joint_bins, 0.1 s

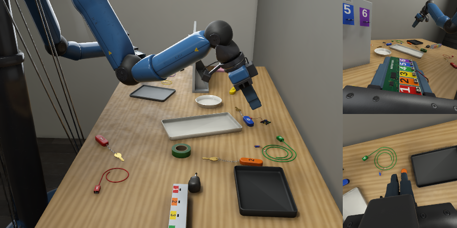R joints 68 25 98 11 -94 -18, 340 -734 202, 35 -36 -87, -72 -70 0, 7. L joints 7 9 75 89 -97 84, 480 41 141, 0 -100 0, -100 0 0, 37. Torso joints 705. Base. Camera -456 -1329 617, 58 70 -42, 77 -64 -1

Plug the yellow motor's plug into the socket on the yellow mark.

128 128 127 128 128 128 24 128 128 128 128 128 128 70 128 135 133 132
